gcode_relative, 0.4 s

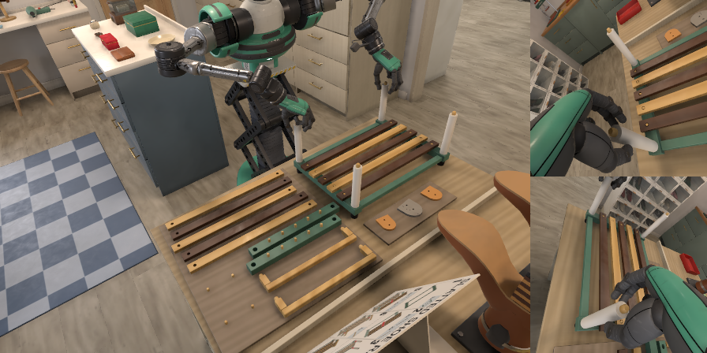R 536 -198 189, -2 0 -100, 45 89 -1, 32, tips 15 23 125, 24 70 125, 7 70 125, -10 40 66, -21 39 59. L 539 201 188, 0 0 -100, -96 -28 0, 32, tips 15 -24 124, 24 -70 125, 7 -70 125, -10 -41 66, -21 -40 60. Base. Camera 1360 -764 839, -68 35 -65, 53 84 -11

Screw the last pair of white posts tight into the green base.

T1 G91 G1 X-0.1 Y-1.2 Z-0.3 A0.3 B-0.1 C41.9 S31.6
T2 G91 G1 X-0.2 Y1.3 Z1.2 A0.3 B-0.5 C41.7 S32.1
